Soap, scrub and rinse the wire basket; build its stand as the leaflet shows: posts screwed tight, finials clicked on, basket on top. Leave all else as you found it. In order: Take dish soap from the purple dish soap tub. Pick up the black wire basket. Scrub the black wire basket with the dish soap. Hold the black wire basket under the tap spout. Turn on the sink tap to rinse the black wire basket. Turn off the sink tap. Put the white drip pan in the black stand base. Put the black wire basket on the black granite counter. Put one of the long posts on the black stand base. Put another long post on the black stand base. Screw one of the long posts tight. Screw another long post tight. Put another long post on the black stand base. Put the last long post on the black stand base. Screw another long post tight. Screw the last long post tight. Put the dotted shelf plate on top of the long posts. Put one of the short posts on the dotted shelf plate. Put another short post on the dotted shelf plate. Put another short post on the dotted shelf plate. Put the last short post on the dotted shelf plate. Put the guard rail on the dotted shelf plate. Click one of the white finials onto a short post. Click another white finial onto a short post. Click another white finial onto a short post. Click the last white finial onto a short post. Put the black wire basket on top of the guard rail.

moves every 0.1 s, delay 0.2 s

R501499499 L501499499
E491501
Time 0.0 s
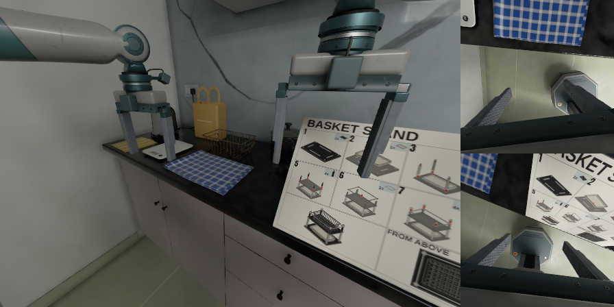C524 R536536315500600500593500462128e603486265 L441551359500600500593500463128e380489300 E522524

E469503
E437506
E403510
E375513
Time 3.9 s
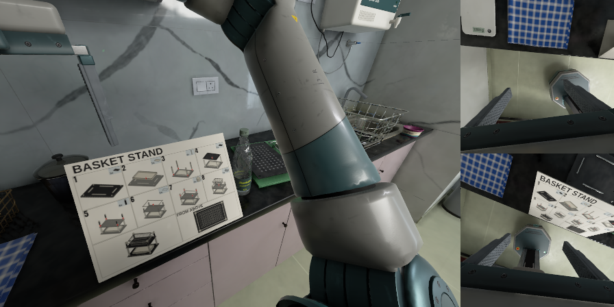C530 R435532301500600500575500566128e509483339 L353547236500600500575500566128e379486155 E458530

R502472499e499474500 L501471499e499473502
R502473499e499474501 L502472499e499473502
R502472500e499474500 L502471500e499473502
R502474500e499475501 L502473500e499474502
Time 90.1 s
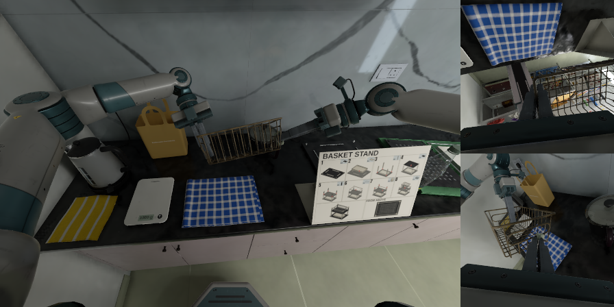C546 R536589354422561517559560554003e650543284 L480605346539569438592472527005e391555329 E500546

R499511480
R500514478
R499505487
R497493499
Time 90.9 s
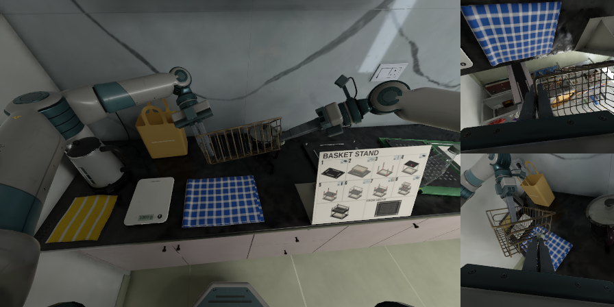C546 R536588353422561517559560554003e650542283 L480605346539568438592472526005e391555330 E500546

R500511480
R501514477
R500505487
R497492499
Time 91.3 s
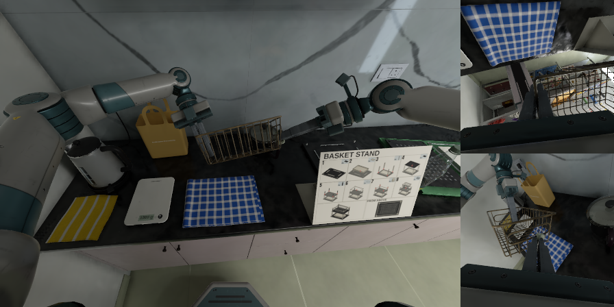C546 R536589350422560518559560554003e652543280 L479605345536569437593473523006e392555330 E500546

R495481509e493491512
R494478512e492488513
R496487503
R498501490
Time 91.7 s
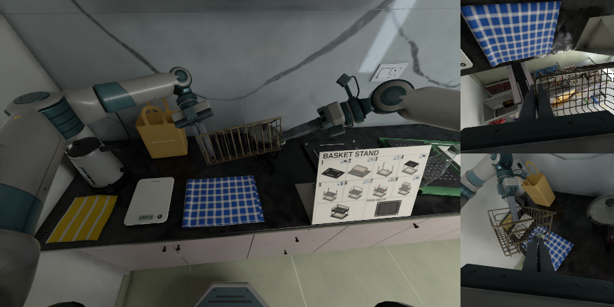C546 R536587351422561517559560554003e651542282 L480605346539568438592471526006e391555330 E500546

R500511480
R501513477
R500499485
R499483495
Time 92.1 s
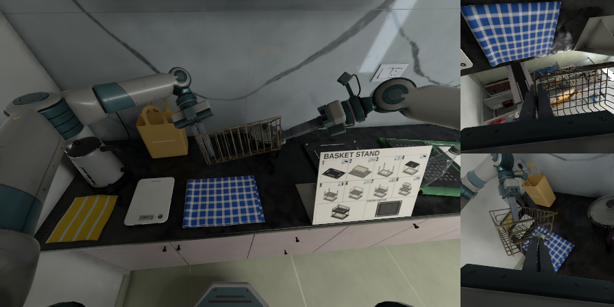C546 R536588348422560518559560554003e652542279 L479605345536569437593473523006e392555330 E500546

R502472498498498500500 L500498502499494499500
R507470496497499500500
R513472493496499500500 L498500500499496502500
R517475492495499501500 L499499499
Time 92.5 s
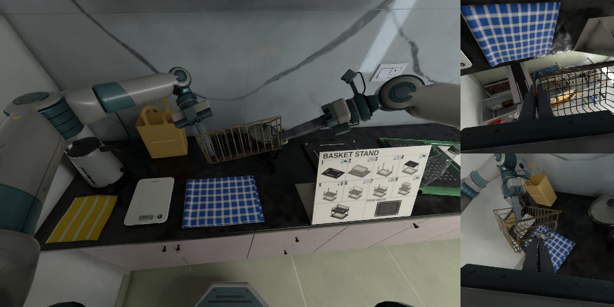C546 R537582347422561516558561553003e653541278 L480605346538569438592474528005e391555330 E500546

R513483494 L499499499500499501500
hold
hold
R499498499
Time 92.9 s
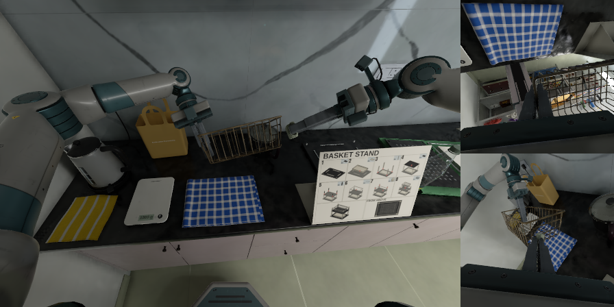C546 R542576346421560513557564551003e654540275 L480605346538569439592476529005e391554330 E500546

hold
L499498498
R497503499501500499500e498497504 L500498498500501498500
R492510502503500498500e496497508 L501497498
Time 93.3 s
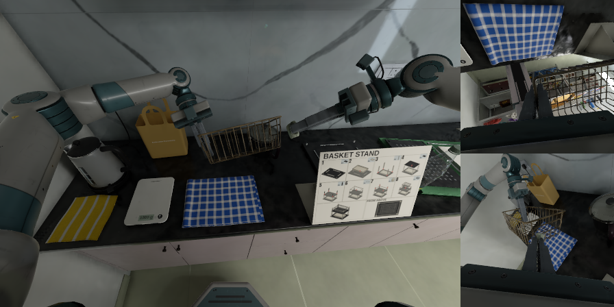C546 R542576345421560513557564551003e654540275 L480605346538569439592476529005e391554330 E500546

R487518505504500498500e494500513 L501498498501502497500
R483525510505500499500e492502517 L500498498501501498500
R484530507504500500500e493508516
R488534499e497511509
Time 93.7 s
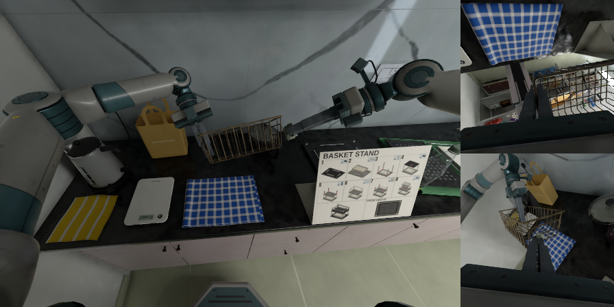C546 R539581347422561515558561553003e653540278 L480605346538569438593474528005e391555330 E500546

R493527497502500500500e498510506
R496511502
R496496512
R494485519
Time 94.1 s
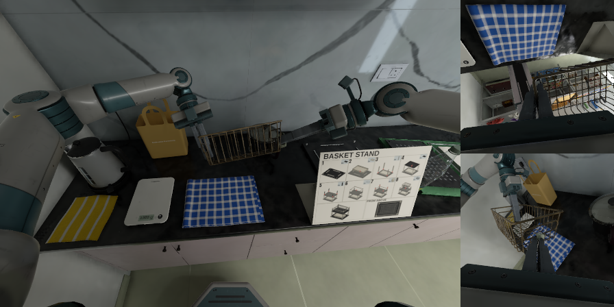C546 R537589348422560517558560555003e652543279 L479606345535571438594477527006e392554330 E500546

R493489516
R494501504
R497514492
R499522484
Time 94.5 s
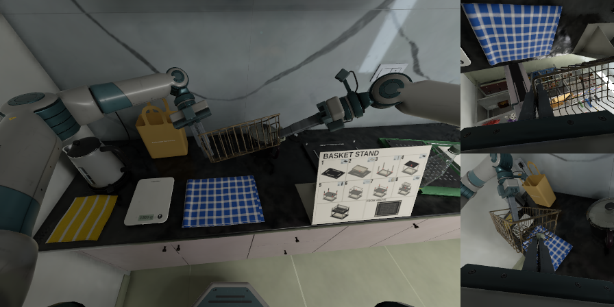C546 R537587353422561516558560555003e650542283 L479605346540569439591474531006e390555329 E500546

R499518488 L505496497
R497506499
R494493512
R492485519e487489521
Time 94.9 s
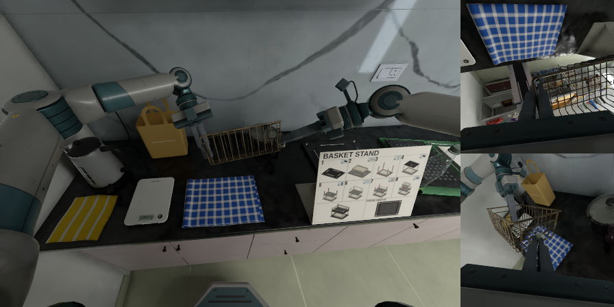C546 R537591351422560517558560555003e651545281 L479606346535571438594478528007e391554330 E500546

R492490515e489493518
R494502503e495497508
R496515491
R498522484
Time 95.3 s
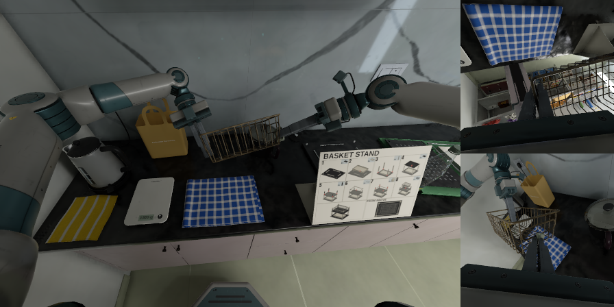C546 R537589355422561516558560555003e650542284 L479605346540569439592474530007e390555329 E500546

R498517488
R495505499
R493493510
R491484518
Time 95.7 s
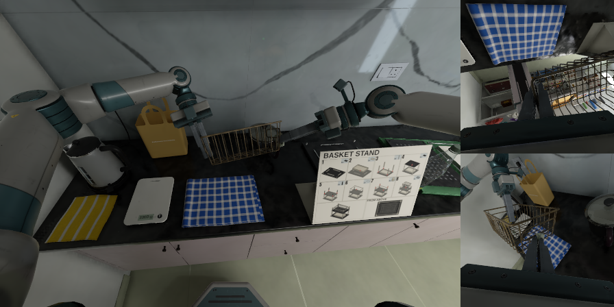C546 R537593353422560517558560555003e651544282 L479605346535570438593478528007e391554330 E500546

R492487513
R493498500
R496509486
R498516477
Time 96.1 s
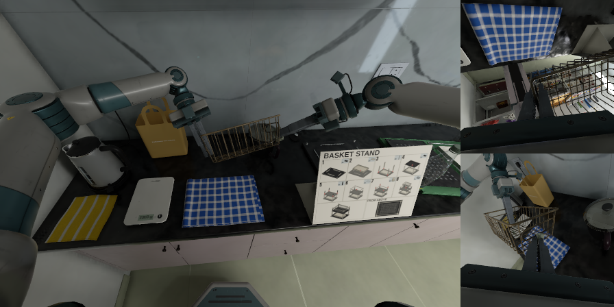C546 R537589357423561516558560555003e649542285 L479604346541569440591473532007e389555328 E500546

R498511481
R496499493
R493486505e493493512
R492479513e490488516
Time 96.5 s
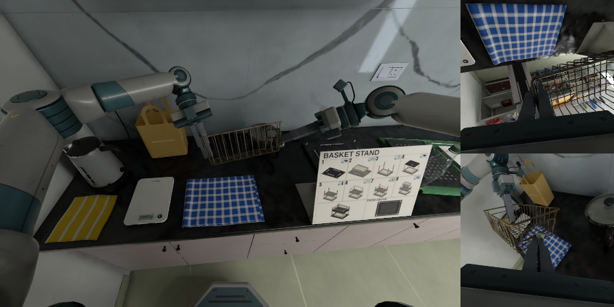C546 R537592352422560517558560555003e651544282 L479605346535570438593477528007e391554330 E500546

R492482508
R494495497
R497507485
R499515477
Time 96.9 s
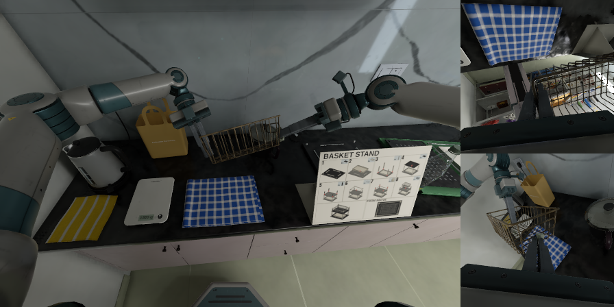C546 R537588355422561516558560555003e650542284 L479605346541568440591473531006e390555329 E500546

R499511481
R497499493
R494487505
R492479513
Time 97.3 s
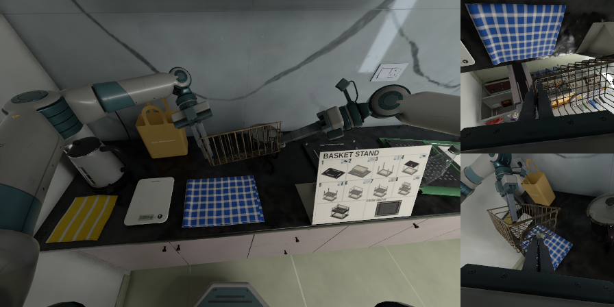C546 R537591350422560517558560555003e651544280 L479606346535570439593477528006e391554330 E500546

R492483509
R495494497
R498506484
R500514477e506506490
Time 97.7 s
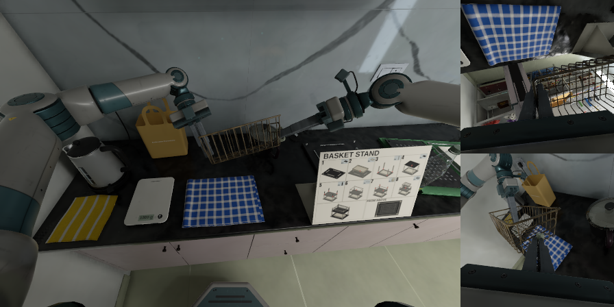C546 R537586353423561516558560555003e651542283 L480605346541568439591472530005e390555329 E500546

R500511479e504502492
R498500487
R496488495
R494480499
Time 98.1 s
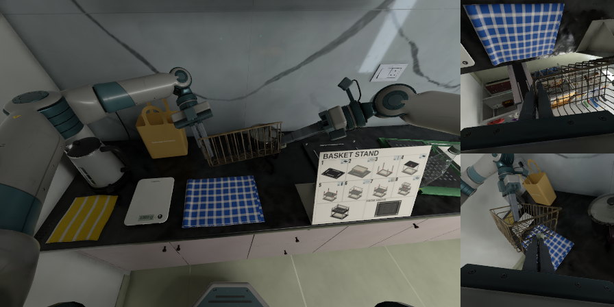C546 R537589348422560517558560555003e652543279 L479605345535570438594476525006e391554330 E500546

R497476499499499500500
R504474494498499500500
R512472490497500500500
R518471488496501500500
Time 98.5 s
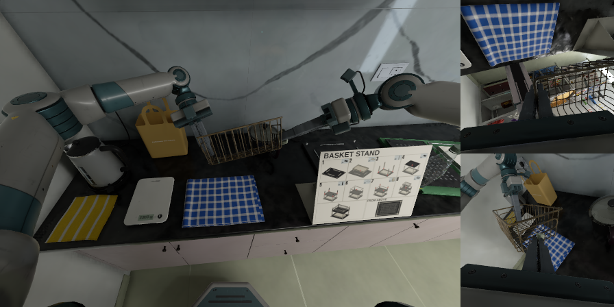C546 R537583347422561516558560555003e653540279 L480604346539568438592472527005e391555329 E500546

R517476489496501499500
R509484493
hold
hold
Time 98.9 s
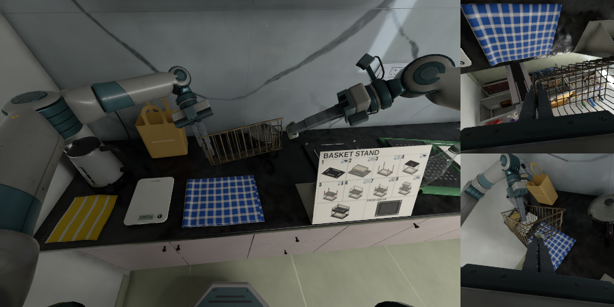C546 R542575344423562514559562552003e654539274 L480604346538569439593474528005e391554330 E500546

hold
hold
hold
hold
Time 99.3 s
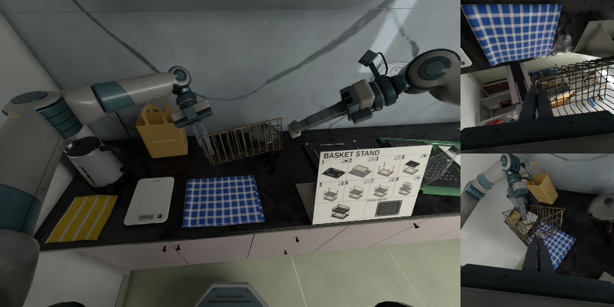C546 R542574344423562514559562551003e654539274 L480604346538569439592474528005e391554330 E500546

R491498497502499507500 L492492502500503499500
R484497497503498514500 L486487505500507499500
R480497498503496519500e502519501 L483484506500508499500
R480497501501494521500 L485485505500508500500
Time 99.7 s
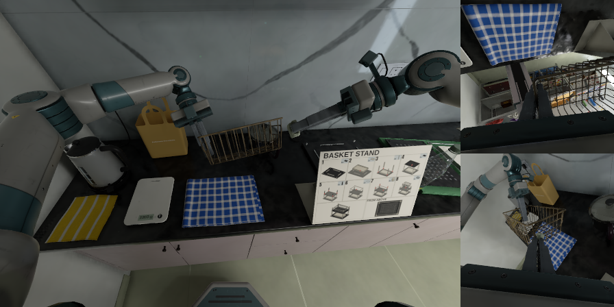C546 R541574344419558514555564553003e655541274 L478603346536569437593474525005e392554330 E500546

R477500503500493521500 L488487504500506500500
R473506505499493520500 L489489503500505500500
R475515514499495515500e487537528 L490491503500504499500e504499502
R479524524499498510500e484542530 L492492502500503499500e507496504
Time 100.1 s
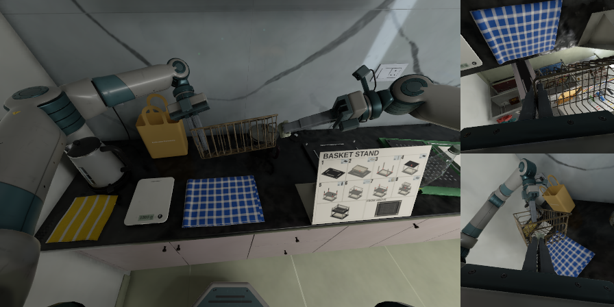C546 R533575345408537507535575557003e653549277 L474599348531569435595474518005e393552331 E500546

R488530533e482545529 L495495501500502499500
R495530533e483541524 L497496500
R498513513e491526511
R497492489
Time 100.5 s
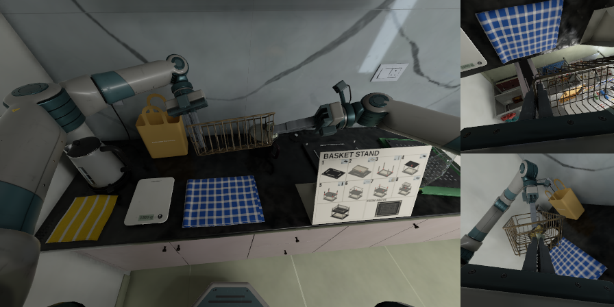C546 R529583354404529505526578557003e649562286 L472598349529569434596475516005e394550331 E500546

R495474469
R495469464501500500500
R497485482 L500499498
R499507508
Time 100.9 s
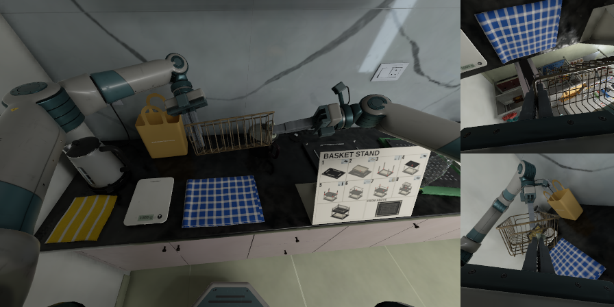C546 R528579349405529506527578557003e651562282 L472597349529569434595473514005e394550331 E500546

R500524528
R500528533
R499512514
R497491488e503494496
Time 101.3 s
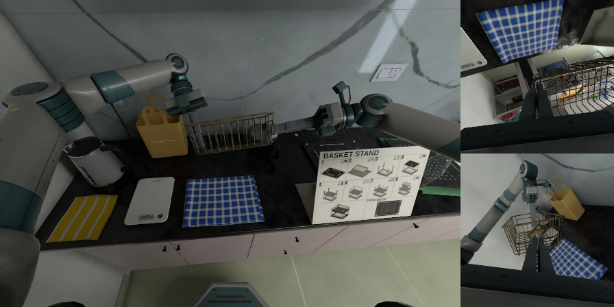C546 R529583354404528505526578557003e648566286 L472598350529569434595475516005e394550331 E500546

R496474468e510483486
R495470463 L500497496500501499500
R497486483 L500499498
R499507509
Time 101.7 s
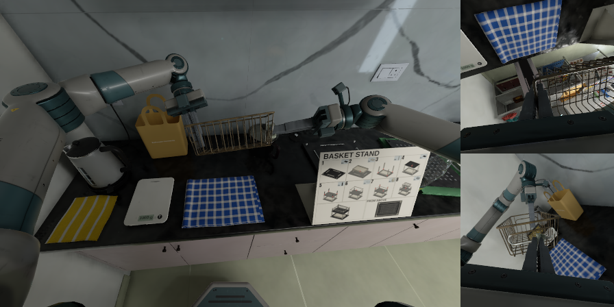C546 R528580349405529506527578557003e651563282 L472597349529569434595473514005e394550331 E500546

R500524529
R501528534
R499513514 L501499498
R499493489500500500500e501495499 L502499496501500498500
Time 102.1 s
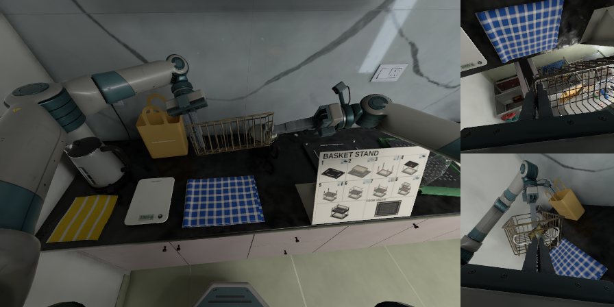C546 R529584354404528505526578557003e648566286 L472598350529569434596475516005e394550331 E500546

R500478470500498499500 L504501494501499498500
R503473463500497499500 L507504493500497499500
R508479471501498496500 L508506495500495500500
R512487483501501492500 L508507496500495500500
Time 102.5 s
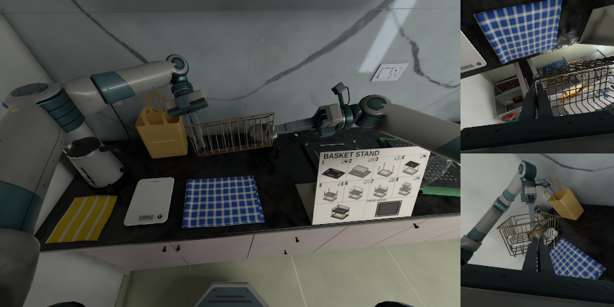C546 R529580349404529504526578557003e650563283 L473598349530569434595473515005e394551331 E500546

R517493492501504487500 L508507496500495500500
R521495495501506483500 L508507495500495499500
R523495495501507482500 L508507494500495499500
R522495495502507482500 L507507494500495499500
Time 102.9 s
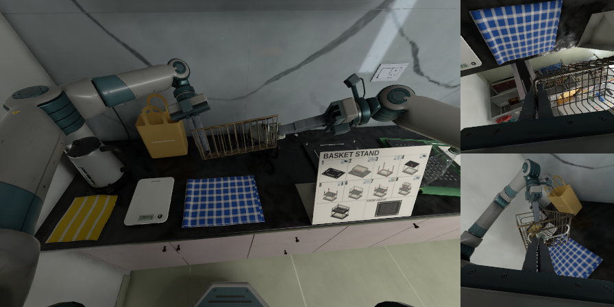C546 R534577345409540507537574557003e653556277 L476601347533569436594474521005e393552330 E500546

R517495495502507483500 L506506495500496499500
R512496496502507485500 L505504496500497499500
R506497497501505489500 L503502497
R503498498
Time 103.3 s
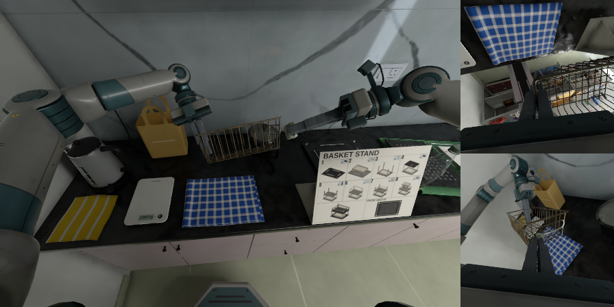C546 R541576344419557515555564555003e655550274 L479604346536569438593474525005e392554330 E500546

hold
hold
hold
R496506502502500496500 L499501499499497501500
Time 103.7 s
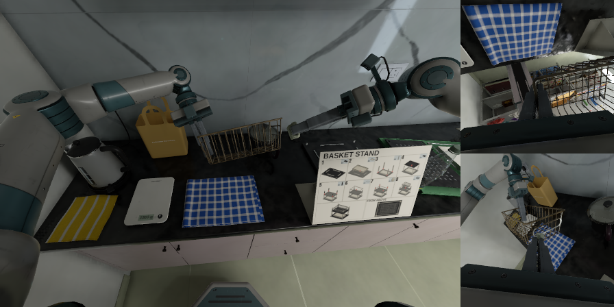C546 R542575344422561517559561553003e655548274 L479604346537569438593474526005e392554330 E500546

R493512505503501492500e493493515 L498504499498495502500
R488515504503504486500e489485522 L497504500498494503500
R485511501503507482500 L495503501498495503500
R484508498503510479500 L494502501498496504500
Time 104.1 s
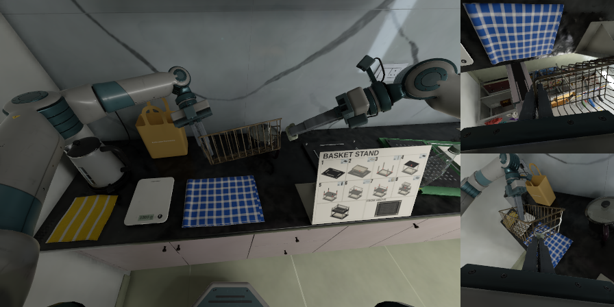C546 R540579345427566519564555554003e653547277 L479606346537569438593477530005e391555330 E500546

R483504496503511478500 L494501501498496504500
R483505496503511479500 L495501500498497503500
R481507496503511479500 L496501500498497503500
R476514498504509482500 L497500500
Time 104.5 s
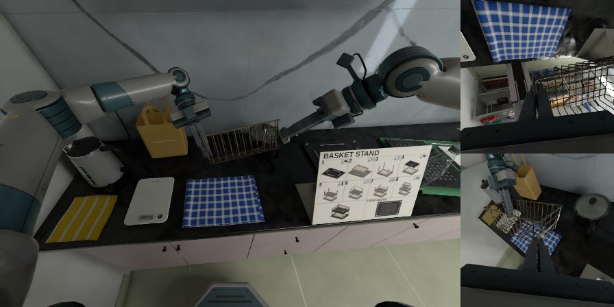C546 R535581344447580528580537547003e647537288 L478606347537570438592483535005e391554330 E500546

R469519497503507486500 L497500500499498501500
R457518492502504492500
R445512484e446485549 L499499499500499500500
R436507477e440483548
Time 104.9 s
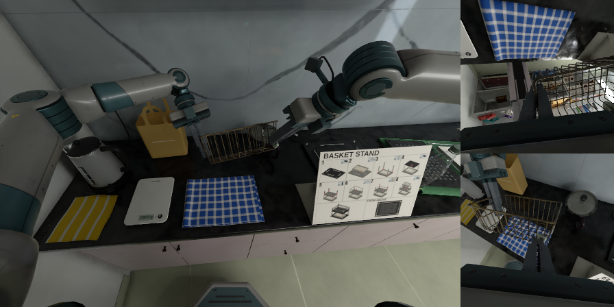C546 R527586344465587535589520540003e633529303 L477607347536570438592486538005e391554330 E500546

R433504474
R432503474 L500498498
R432503474
R436503476
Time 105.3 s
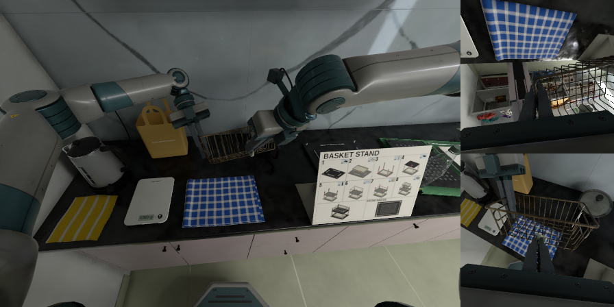C546 R506589337466587536590519539003e613523319 L477607347536570438591487538005e391554330 E500546

R445502479e437491525
R475500490e473496510
R508498502
R537496513
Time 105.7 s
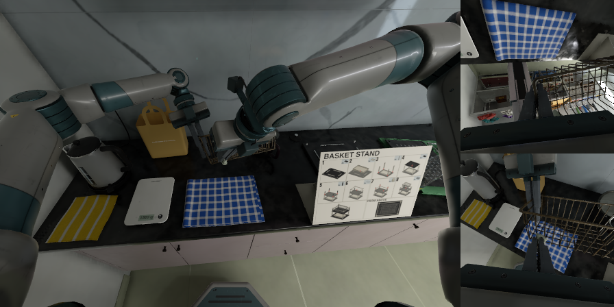C546 R488590330466587536590519540003e592519328 L477607347536570438592486538005e392554329 E500546

R553495518
R559494520
R559494521
R557495522
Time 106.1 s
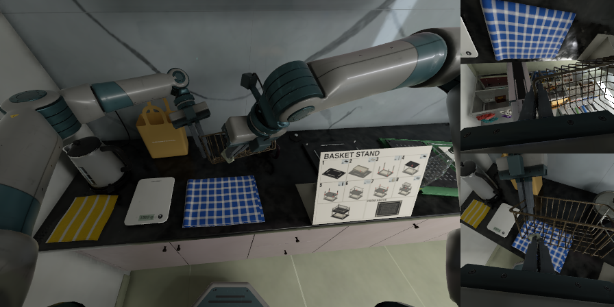C546 R501588335465587535589520540003e609523321 L477607347536570438591486538005e391554329 E500546

R556495521e555512461
R553495520
R545495517
R518497507
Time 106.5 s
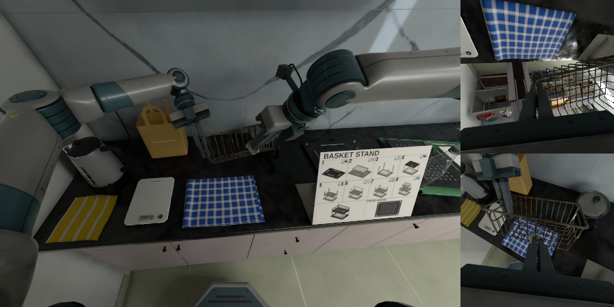C546 R520587343465587535589520540003e628527308 L477607347537570438591486539005e391554329 E500546

R488499496
R461501486
R446501481
R441502478e445485539
